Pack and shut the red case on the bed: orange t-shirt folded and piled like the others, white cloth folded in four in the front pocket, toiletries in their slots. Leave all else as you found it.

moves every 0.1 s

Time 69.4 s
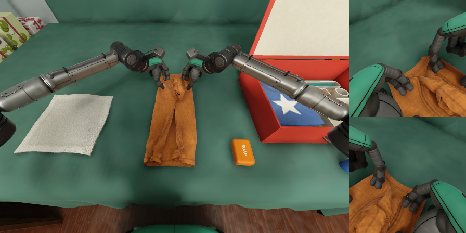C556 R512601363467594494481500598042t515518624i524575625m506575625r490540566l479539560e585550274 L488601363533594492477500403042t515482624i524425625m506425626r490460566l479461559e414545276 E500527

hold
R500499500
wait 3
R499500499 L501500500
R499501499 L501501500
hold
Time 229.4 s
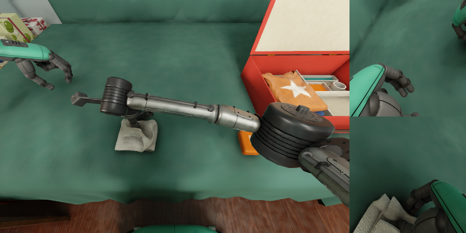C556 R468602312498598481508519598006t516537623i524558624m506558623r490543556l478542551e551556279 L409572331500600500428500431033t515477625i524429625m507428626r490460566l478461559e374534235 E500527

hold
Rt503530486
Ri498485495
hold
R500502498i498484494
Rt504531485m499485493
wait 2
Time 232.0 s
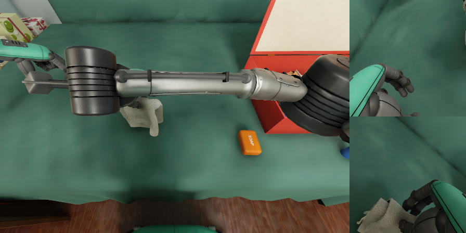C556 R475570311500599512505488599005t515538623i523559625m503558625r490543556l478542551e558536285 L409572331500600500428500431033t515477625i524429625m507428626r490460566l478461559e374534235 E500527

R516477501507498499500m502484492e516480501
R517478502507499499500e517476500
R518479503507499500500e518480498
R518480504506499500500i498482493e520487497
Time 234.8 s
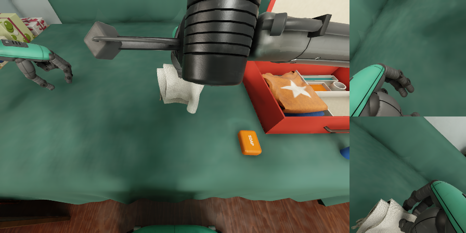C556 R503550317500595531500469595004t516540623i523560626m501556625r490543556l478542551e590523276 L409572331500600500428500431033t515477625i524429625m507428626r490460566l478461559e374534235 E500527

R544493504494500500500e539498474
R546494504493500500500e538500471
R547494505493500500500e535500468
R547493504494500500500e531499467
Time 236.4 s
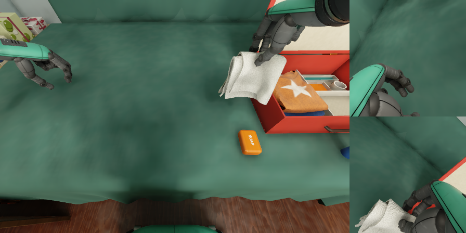C556 R546544320500599511500489599004t516539623i522560626m501556624r490543556l478542551e618522248 L409572331500600500428500431033t515477625i524429625m507428626r490460566l478461559e374534235 E500527

B500497500
B500490500
B501480500
B502470500
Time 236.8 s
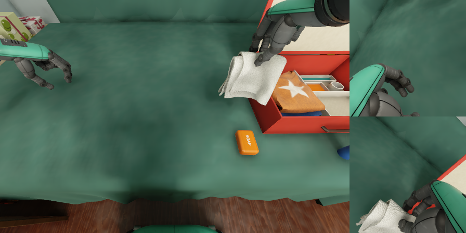C556 R546544320500599511500489599004t516539623i522560626m501556624r490543556l478542551e620522249 L409572331500600500428500431033t515477625i524429625m507428626r490460566l478461559e376534235 E500527

B502462500
B502455500
B502448500
B503442501
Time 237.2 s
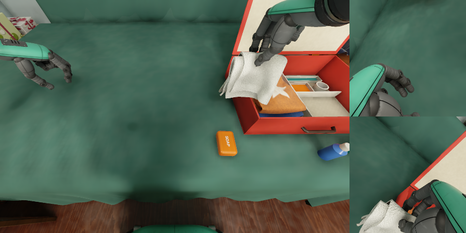C556 R546544320500599511500489599004t516539623i522560626m501556624r490543556l478542551e621522249 L409572331500600500428500431033t515477625i524429625m507428626r490460566l478461559e378534235 E500527

B503437501
B503433500
B503430500
B504428500
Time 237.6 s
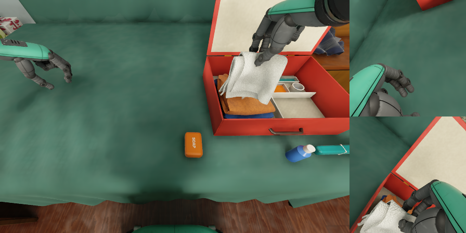C556 R546544320500599511500489599004t516539623i522560626m501556624r490543556l478542551e618522248 L409572331500600500428500431033t515477625i524429625m507428626r490460566l478461559e374534235 E500527

B504428500
B503428500
B503430500
B503433500
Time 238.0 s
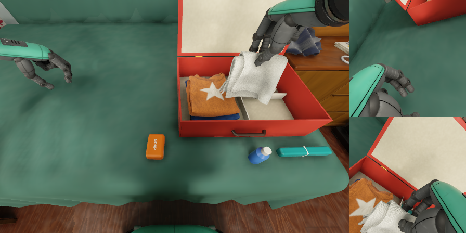C556 R546544320500599511500489599004t516539623i522560626m501556624r490543556l478542551e618522248 L409572331500600500428500431033t515477625i524429625m507428626r490460566l478461559e374534235 E500527

B503438500
B503443500
B502449500
B502456500
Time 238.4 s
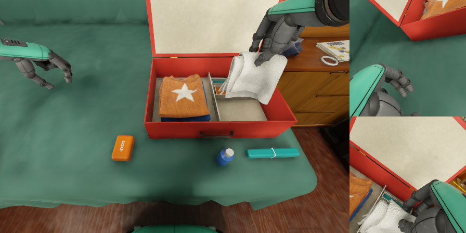C556 R546545320500599510500490599004t516539623i522560626m501556624r490543556l478542551e618522248 L409572331500600500428499431033t515477625i524429625m507428626r490460566l478461559e374534235 E500527

B502464500
B501472500
B501481500
B500490500
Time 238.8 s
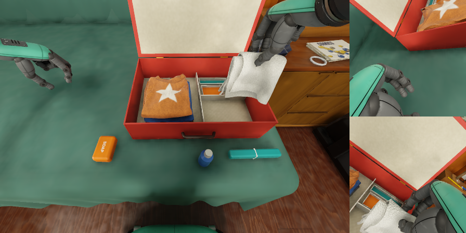C556 R546545320500599510500490599004t516539623i522560626m501556624r490543556l478542551e618522248 L409572331499600500428499431033t515477625i524429625m507428626r490460566l478461559e375534235 E500527

hold
hold
hold
hold
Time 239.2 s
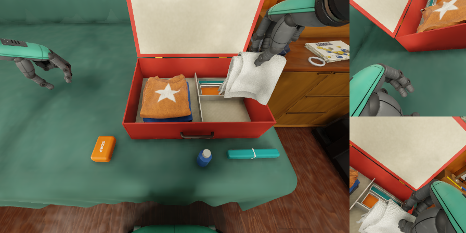C556 R546544320500599511500489599004t516539623i522560626m501556624r490543556l478542551e618522248 L409572331500600500428500431033t515477625i524429625m507428626r490460566l478461559e375534235 E500527

hold
hold
hold
hold
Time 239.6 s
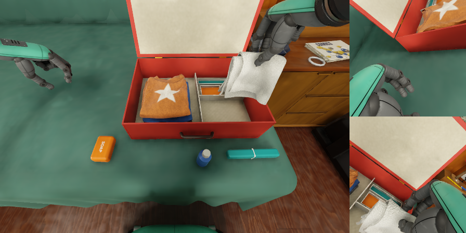C556 R546544320500599511500489599004t516539623i522560626m501556624r490543556l478542551e618522248 L409572331500600500428500431033t515477625i524429625m507428626r490460566l478461559e374534235 E500527

hold
hold
hold
hold
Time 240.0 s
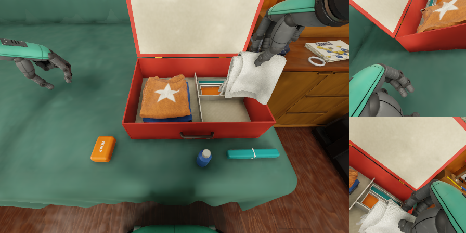C556 R546544320500599511500489599004t516539623i522560626m501556624r490543556l478542551e618522248 L409572331500600500428500431033t515477625i524429625m507428626r490460566l478461559e374534235 E500527

hold
hold
hold
R500505500497500500500
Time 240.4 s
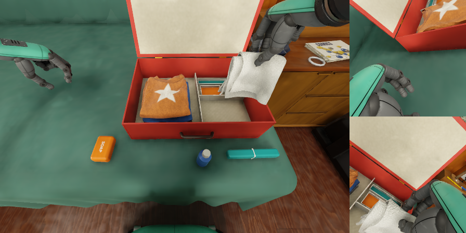C556 R546544320500599511500489599004t516539623i522560626m501556624r490543556l478542551e618522248 L409572331500600500428500431033t515477625i524429625m507428626r490460566l478461559e374534235 E500527

R500510501495500500500
R500514501493500500500
R501514501493501500500
R501515501493501500500
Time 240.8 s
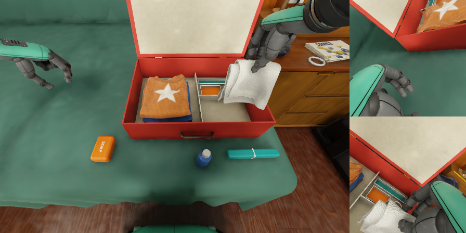C556 R547549320500600503500497600004t516539624i522560626m501556624r490543556l478542551e617523250 L409572331500600500428500431033t515477625i524429625m507428626r490460566l478461559e374534235 E500527

R500516501493500500500
R500517501492500500500
R501517501493500500500m504486493
R501517501493500500500
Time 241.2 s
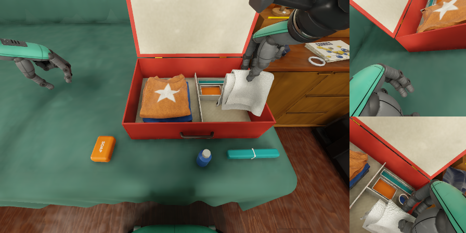C556 R547556320500600492500508600004t516538624i522559626m501555624r490543556l478542551e616525252 L409572331500600500428500431033t515477625i524429625m507428626r490460566l478461559e374534235 E500527

R500517501494500500500
R500517500495501500500
R500518498495501500500
R500518496495500500500
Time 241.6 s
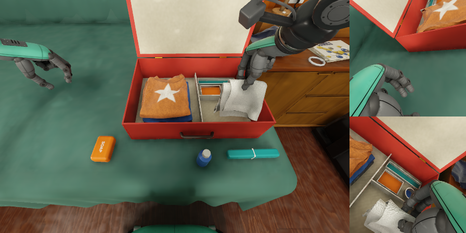C556 R547565320500598483501517598004t517538624i523559626m503555624r490543556l478542551e615527254 L409572331500600500428500431033t515477625i524429625m507428626r490460566l478461559e374534235 E500527

R500518495496500500500t503532483e501502499
R500518494496500500500
R500517494496500500500
R500517494
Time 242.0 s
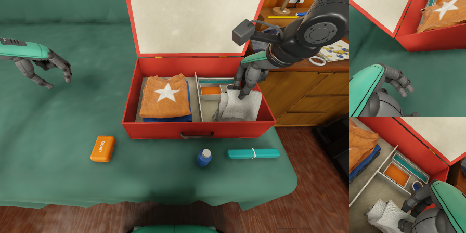C556 R547572317500597477500523597004t517538624i523559626m503555624r490543556l478542551e615528253 L409572331500600500428500431033t515477625i524429625m507428626r490460566l478461559e374534235 E500527

R500516496499500500500
R500515499
R500514502
R500513505501500500500
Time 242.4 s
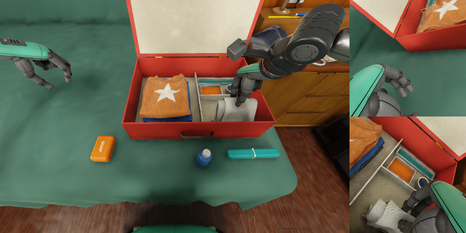C556 R547579317500597476500524597004t517538624i523559626m503555624r490543556l478542551e615531253 L409572331500600500428500431033t515477625i524429625m507428626r490460566l478461559e374534235 E500527

R500512506502500500500
R500512507502500500500
R500512508503500500500
R500512508503500500500
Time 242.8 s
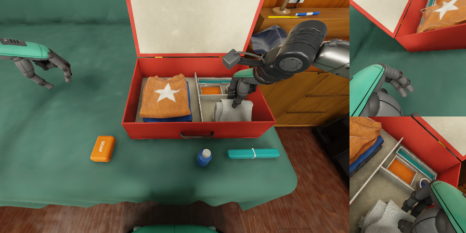C556 R547584320500598479500521598004t517538624i523559626m503555624r490543556l478542551e615533253 L409572331500600500428500431033t515477625i524429625m507428626r490460566l478461559e374534235 E500527

R500511507503500500500
R500510506503500500500
R500511505503500500500
R500510506504501500500
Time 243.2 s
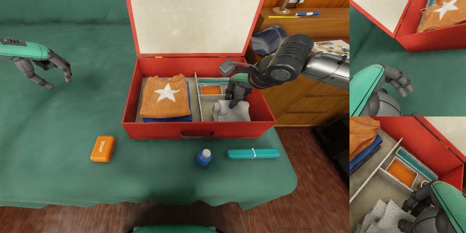C556 R547589323500598483500517598004t517538624i523559626m503555624r490543556l478542551e614535253 L409572331500600500428500431033t515477625i524429625m507428626r490460566l478461559e374534235 E500527

R500510506504501500500
R500509505504500500500
R501509505504500500500e500500499
R501508505505500500500t503532484
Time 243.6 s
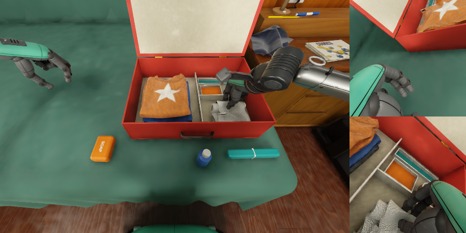C556 R547593326500599488500512599004t517538624i523559626m503555624r490543556l478542551e614536253 L409572331500600500428500431033t515477625i524429625m507428626r490460566l478461559e374534235 E500527

R500507505505500500500
R500508504504500500500m502485492
R500506504503500500500
R500503502502500500500
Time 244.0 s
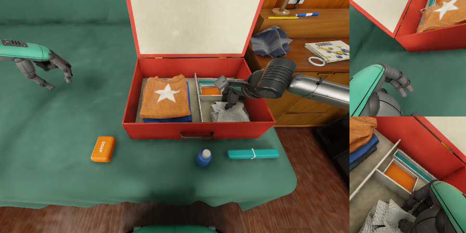C556 R547597328500600494500506600004t516539624i522560626m500555624r490543556l478542551e614537253 L409572331500600500428500431033t515477625i524429625m507428626r490460566l478461559e374534235 E500527

hold
R500500500
hold
hold
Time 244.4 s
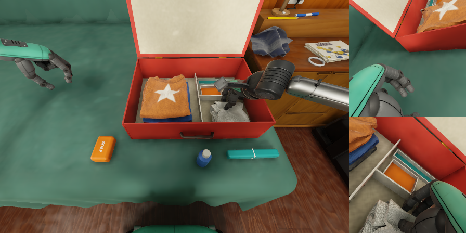C556 R547597328500600495500505600004t516539624i522560626m501555624r490543556l478542551e614538253 L409572331500600500428500431033t515477625i524429625m507428626r490460566l478461559e374534235 E500527

R499500502
R499500504499500500500
R498500505
R498500505499501500500
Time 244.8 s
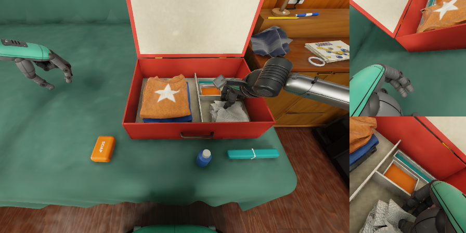C556 R546598330500600494500506600004t516539624i522560626m501555624r490543556l478542551e613538254 L409572331500600500428500431033t515477625i524429625m507428626r490460566l478461559e374534235 E500527

R498501505499501500500
R498501505499500500500
R499501503499500500500
hold
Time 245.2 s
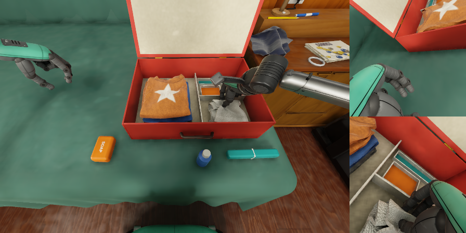C556 R546598332500600492501508600004t516539624i522560626m501555624r490543556l478542551e612538256 L409572331500600500428500431033t515477625i524429625m507428626r490460566l478461559e374534235 E500527

hold
R500499500
R500499499t502525489i499484494m504488494r500499502l500499501
Rt500510496i500493497m505495497r501497503l501498503
R500498499t499496500i501500499m504504500r500498508l501498507
R500498499t497496501m502504501r500499505l500499504
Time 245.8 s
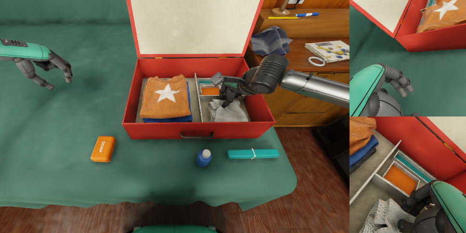C556 R546598331500600492501508600007t517537624i524561626m505557625r490540560l479540554e612538256 L409572331500600500428500431033t515477625i524429625m507428626r490460566l478461559e374534235 E500527

R500498498499500500500t497492501i500503500m502508501r500500503l500500502
R500498498i499502500m503505500r500500502l500500502
R500498498t498492500i499506500m502507500
R500498498t500498500i500501500m500501500r500500502
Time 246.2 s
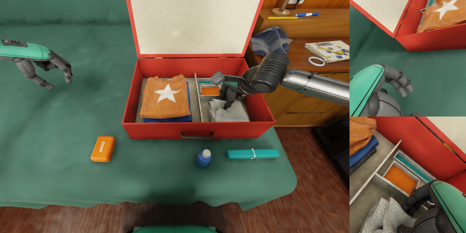C556 R546597331500600491501509600021t514528625i523564625m507565625r490540564l478539558e612538256 L409572331500600500428500431033t515477625i524429625m507428626r490460566l478461559e374534235 E500527

R500498499t500497500i500505500m499504500r500500502l501500501
R500498499499500500500t501498500m499502500l501500501
Ri500503500
hold
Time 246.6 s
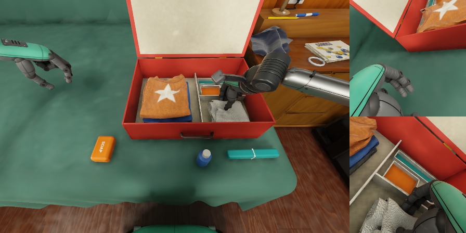C556 R546596330500600490501510600028t515525625i524568625m506568625r490540566l479539559e612538256 L409572331500600500428500431033t515477625i524429625m507428626r490460566l478461559e374534235 E500527

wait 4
R499500499
hold
hold
hold
R500496501
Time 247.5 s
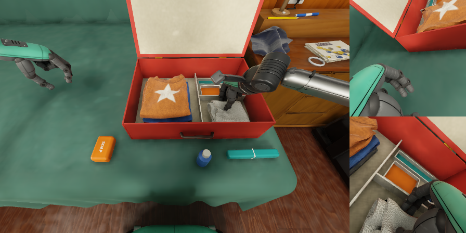C556 R545597330500600490501510600028t515525625i524568625m506568625r490540566l479539559e612538256 L409572331500600500428500431033t515477625i524429625m507428626r490460566l478461559e374534235 E500527

R500492502
R500488501501500500500
R501486500t500498500i500502500m500502500
R501484500501500500500t500493500i500507500m500508500
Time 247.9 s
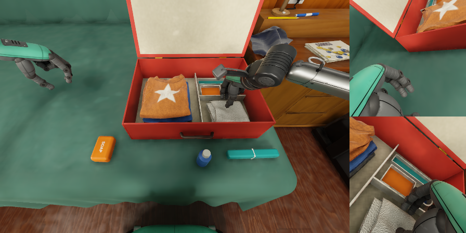C556 R546592331500600491501509600030t515524625i524570625m506569626r490540566l479539559e612537256 L409572331500600500428500431033t515477625i524429625m507428626r490460566l478461559e374534235 E500527

R500482500502499500500t500489500i500510500m500511500
R499480499502499500500i500508500
R498478498502498500500e503490499
R496477496502497500500
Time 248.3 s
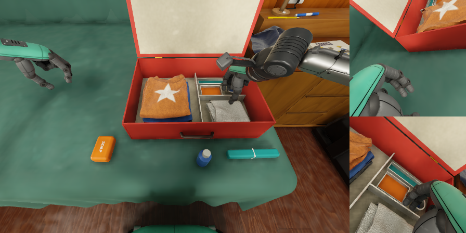C556 R545583330500600494498506600050t515514625i524579625m506579626r490540566l479539559e613534255 L409572331500600500428500431033t515477625i524429625m507428626r490460566l478461559e374534235 E500527

R495476494503497500500
R494476493503496500500
R494476493503496501500
R494478493502496501500
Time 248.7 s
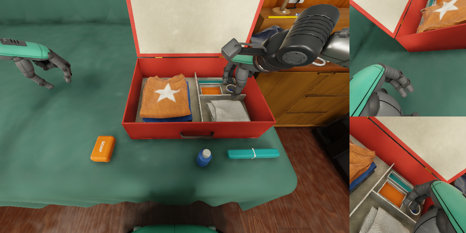C556 R542573328500600498493501600050t515514625i524579625m506580626r490540566l479539559e614531254 L409572331500600500428500431033t515477625i524429625m507428626r490460566l478461559e374534235 E500527

R495481494502496500500
R496489496
hold
hold
hold
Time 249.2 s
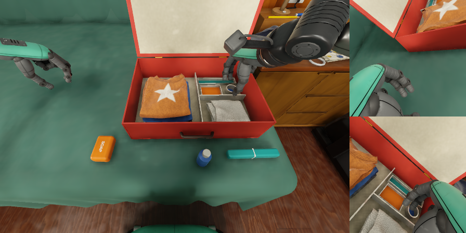C556 R541569326500600500490500600050t515514625i524579625m506580626r490540566l479539559e615530254 L409572331500600500428500431033t515477625i524429625m507428626r490460566l478461559e374534235 E500527

R503504501498501500500t500507500i500495500m500495500
R506508501496502500500
R508512501495503500500i500495500m500495500
R508514502495503500500t500506499m500497499r500500499
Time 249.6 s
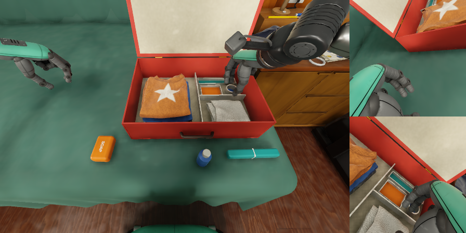C556 R543572327500600496492504600040t515520625i524575625m506575626r490540566l479539559e614530254 L409572331500600500428500431033t515477625i524429625m507428626r490460566l478461559e374534235 E500527

R508516502494504499500t500501500m500498500r500499500
R508517501494503499500t500499500r500500501
R508517501494503500500r500500501
R507518501495503500500e499501501
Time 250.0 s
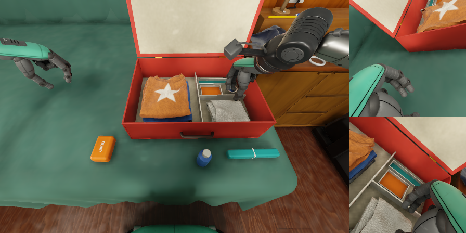C556 R547579327500599486497514599037t515521624i524573625m506573625r490540566l479539559e614532254 L409572331500600500428500431033t515477625i524429625m507428626r490460566l478461559e374534235 E500527

R505518501495502500500
R505518501496502500500
R503518501496501500500
R502518501497501500500
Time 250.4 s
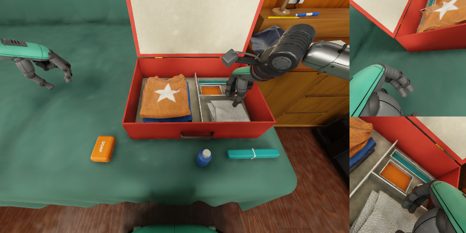C556 R549587327500598481500519598037t515521624i524573625m506573626r490540567l479539559e613534255 L409572331500600500428500431033t515477625i524429625m507428626r490460566l478461559e374534235 E500527

R501517500497500500500
R502516499
R501514499498500500500
R501511499
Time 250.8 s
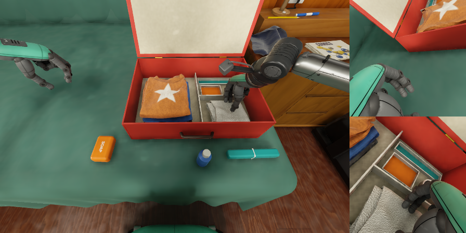C556 R549594327500597477500523597037t515521624i524573625m506573626r490540567l479539559e612536256 L409572331500600500428500431033t515477625i524429625m507428626r490460566l478461559e374534235 E500527

R500507500
hold
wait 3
R500500499
hold
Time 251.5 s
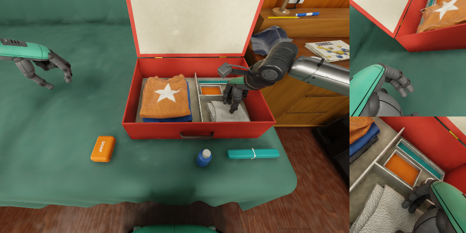C556 R549596327500597476500524597037t515521624i524573625m506573625r490540567l479539559e612537256 L409572331500600500428500431033t515477625i524429625m507428626r490460566l478461559e374534235 E500527

R500501499
hold
R500501500m500501500
R500501500
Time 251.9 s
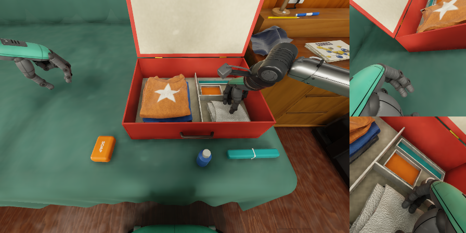C556 R549597327500597476500524597037t515521624i524573625m506573625r490540567l479539559e612537256 L409572331500600500428500431033t515477625i524429625m507428626r490460566l478461559e374534235 E500527

hold
R500501499m500501500
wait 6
R500501500
hold
hold
R500500499
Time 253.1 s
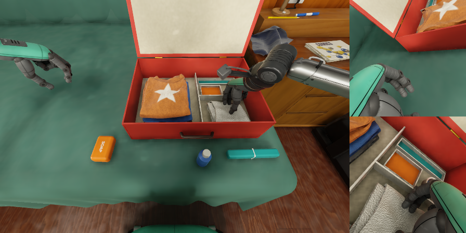C556 R549597327500597476500524597037t515521624i524573625m506573625r490540567l479539559e612537256 L409572331500600500428500431033t515477625i524429625m507428626r490460566l478461559e374534235 E500527

R500500498
R500500496
R500500495m501500501
R501500494
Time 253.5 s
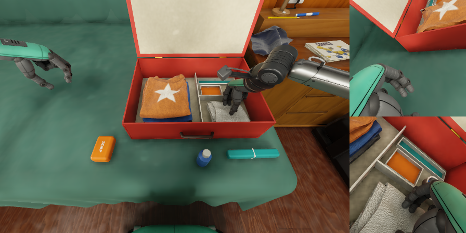C556 R549597326500597476500524597037t515521624i524573625m507573625r490540567l479539559e612537255 L409572331500600500428500431033t515477625i524429625m507428626r490460566l478461559e374534235 E500527

R501500494
R500500495
R500500495m499500500
R500500494
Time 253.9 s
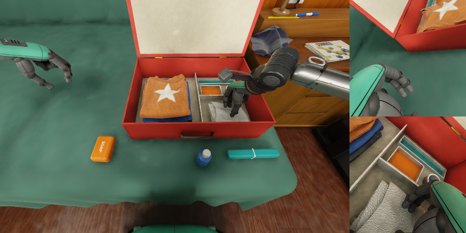C556 R549597323500597476501524597037t515521624i524573625m507573626r490540567l479539559e613537254 L409572331500600500428500431033t515477625i524429625m507428626r490460566l478461559e374534235 E500527

R500500494
R500501494
R500501494m500500499
R500501494
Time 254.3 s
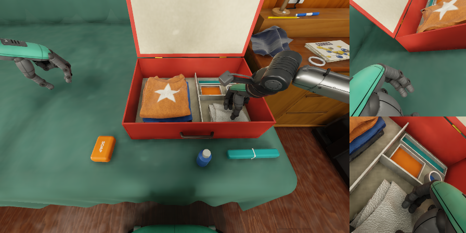C556 R549597321500597476500524597037t515521624i524573625m506573625r490540567l479539559e614537253 L409572331500600500428500431033t515477625i524429625m507428626r490460566l478461559e374534235 E500527

R500501494
R500500494
R500500494
R500500494
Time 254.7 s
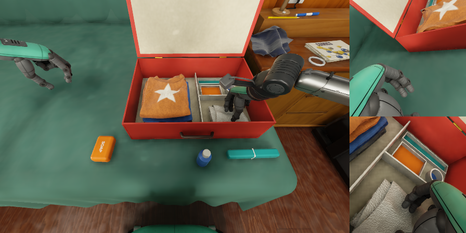C556 R549598319499597476500524597037t515521624i524573625m506573625r490540567l479539559e615537251 L409572331500600500428500431033t515477625i524429625m507428626r490460566l478461559e374534235 E500527

R500500496m500500501
hold
hold
R500499500
R500497500
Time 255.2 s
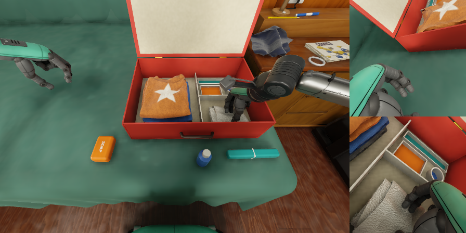C556 R549597318499597476500524597037t515521624i524573625m506573626r490540567l479539559e615537251 L409572331500600500428500431033t515477625i524429625m507428626r490460566l478461559e374534235 E500527

R500495500501500500500
R499494501
R499494502502500499500
R499495502
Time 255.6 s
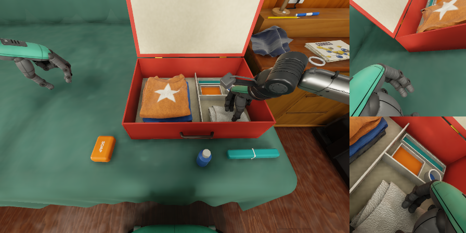C556 R549595318500597478501522597037t515521624i524573625m506573626r490540567l479539559e615536251 L409572331500600500428500431033t515477625i524429625m507428626r490460566l478461559e374534235 E500527

R500496503502500500500
R500496504
R500497505501500500500
R499499505501501500500
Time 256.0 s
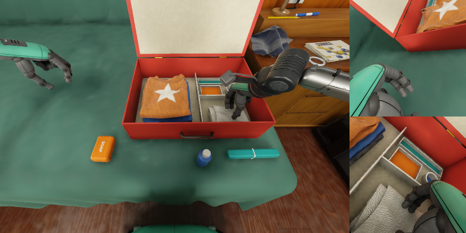C556 R549594320500598479501521598037t515521624i524573625m506573626r490540567l479539559e615536251 L409572331500600500428500431033t515477625i524429625m507428626r490460566l478461559e374534235 E500527

R500500506
R500501505501501500500
R500501505501501500500
R500501505501502500500
